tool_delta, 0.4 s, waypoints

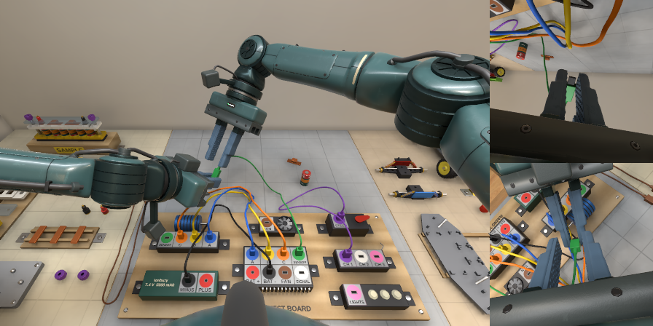R -55 325 363, -39 77 -51, -79 1 61, 26. L -70 372 345, 46 65 60, -79 0 61, 12. Base. Head 0 43. Camera 1296, 0 68 73, 100 0 0

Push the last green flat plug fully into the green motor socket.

R481500524 L500500500500500500488 B500500500
